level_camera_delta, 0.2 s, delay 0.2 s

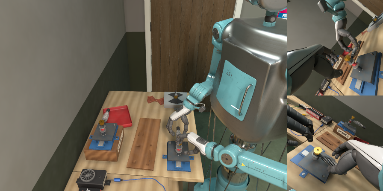R 147 722 797, 8 97 -25, -99 10 7, 38, tips 15 20 125, 24 73 125, 6 73 125. L 148 700 677, -50 80 33, 53 58 -62, 32, tips 16 -23 124, 24 -71 125, 6 -71 125. Base. Camera 825, -2 53 85, 100 3 0

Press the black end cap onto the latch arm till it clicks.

R503466541500500500500t500500500i500500500m500499500 L500500500500500500499t500500500i500501500m500500500
